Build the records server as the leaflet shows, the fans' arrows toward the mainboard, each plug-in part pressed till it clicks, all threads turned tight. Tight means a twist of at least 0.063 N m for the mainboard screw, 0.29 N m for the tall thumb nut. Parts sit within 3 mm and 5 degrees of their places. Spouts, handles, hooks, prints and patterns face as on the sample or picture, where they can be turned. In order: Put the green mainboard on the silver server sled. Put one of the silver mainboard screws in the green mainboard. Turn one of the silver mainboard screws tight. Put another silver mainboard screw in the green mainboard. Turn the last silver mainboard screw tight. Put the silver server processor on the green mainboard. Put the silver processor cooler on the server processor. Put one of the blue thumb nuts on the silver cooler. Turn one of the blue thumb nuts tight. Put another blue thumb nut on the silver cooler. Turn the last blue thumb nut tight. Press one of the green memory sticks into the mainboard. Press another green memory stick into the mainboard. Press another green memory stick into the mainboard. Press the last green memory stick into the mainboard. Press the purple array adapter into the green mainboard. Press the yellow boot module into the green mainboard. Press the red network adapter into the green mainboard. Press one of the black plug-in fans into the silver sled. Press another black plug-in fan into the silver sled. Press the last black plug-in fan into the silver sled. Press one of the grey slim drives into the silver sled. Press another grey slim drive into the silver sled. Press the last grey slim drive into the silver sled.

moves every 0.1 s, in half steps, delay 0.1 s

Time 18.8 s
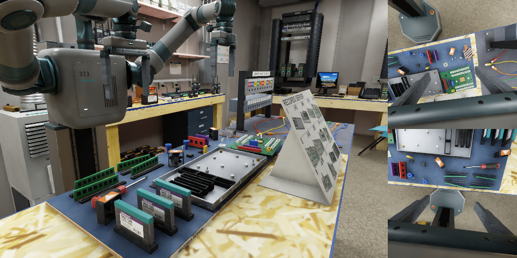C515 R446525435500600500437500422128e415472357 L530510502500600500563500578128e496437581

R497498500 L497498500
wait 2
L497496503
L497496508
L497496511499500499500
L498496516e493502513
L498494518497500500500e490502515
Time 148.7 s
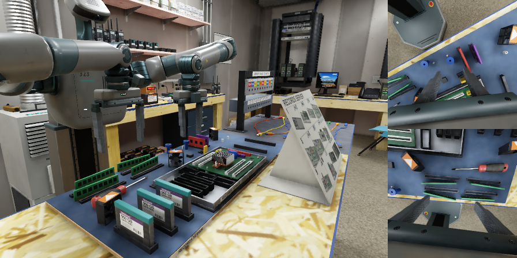C515 R443561419500600500437500422128e405501344 L495566468501600499578500562063e535478541

L494500506501492501500
hold
L497498500
hold
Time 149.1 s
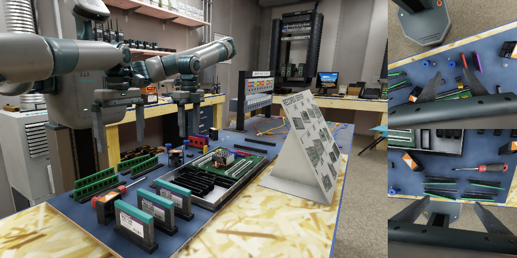C515 R443562418500600500437500422128e405501344 L494567470500600500571500571063e534478541

hold
hold
R496498501
hold
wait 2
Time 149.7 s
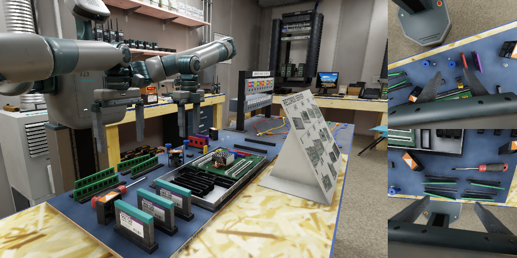C515 R443561419500600500437500422128e405501344 L494567470500600500571500570063e534478541

L494504506500500500468
L490510510
L486518514
L484522515
L484528515
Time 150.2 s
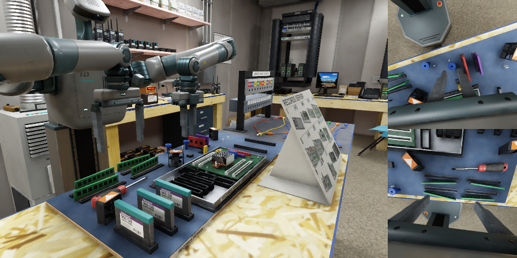C515 R443561419500600500437500422128e405501344 L492569472500600500571500570031e535479541

L487532513
L491532508
L494530503
L496520501
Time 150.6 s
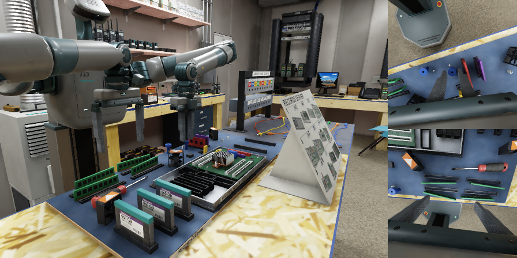C515 R443561419500600500437500422128e405501344 L491574473500600500571500570031e535482541

hold
hold
hold
L499498501500500500469
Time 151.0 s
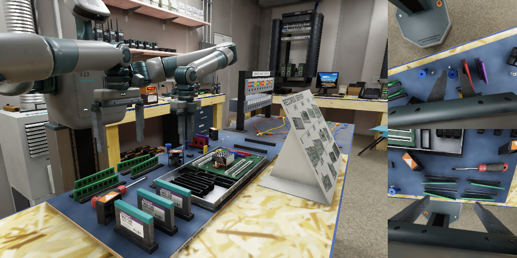C515 R443561419500600500437500422128e405501344 L491576474500600500571500570031e536484540

hold
hold
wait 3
L497496500
L497482500
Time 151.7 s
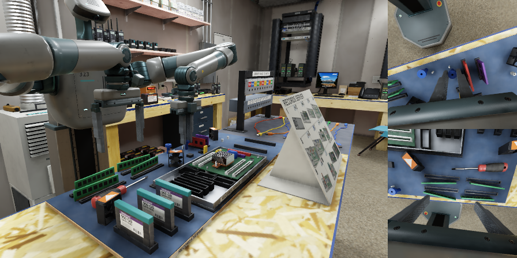C515 R443561419500600500437500422128e405501344 L491576474500600500571500570024e536484541

L499460499
L501426496500494500500e486452514
L509404489500486500500
L530414465500464500500
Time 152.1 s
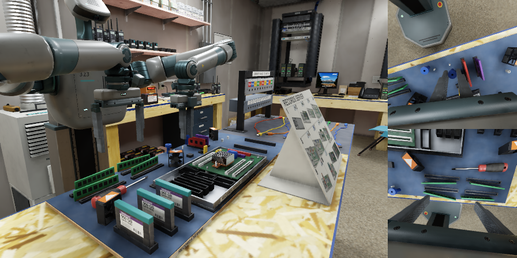C515 R443561419500600500437500422128e405501344 L491569473500600500570500572024e535480542

L556442440500440500500
L574474419500418500500
L584490409500406500500e499488445
L586498408500396497500e499490436
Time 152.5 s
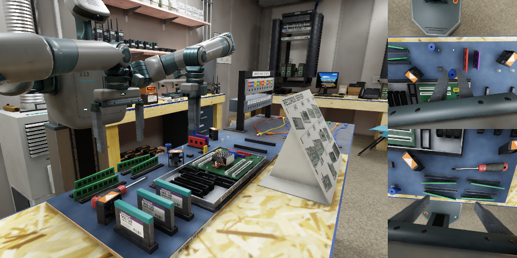C515 R443561419500600500437500422128e405501344 L501559463499600500540500592024e533474540

L586498410500390497500e496488433
R496498501 L586500410499388496500e496494431
L586500410497388497500e495496429
L580504413497392497500e494500428
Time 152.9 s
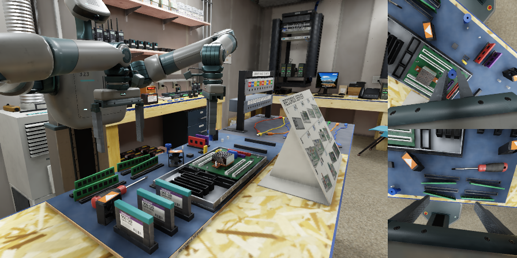C515 R443561419500600500437500422128e405501344 L516559448499600501477499597024e533472529

L571510424499398499500e494502431
L551516444499408499500
L531518466499420499500
L513514485497448497500
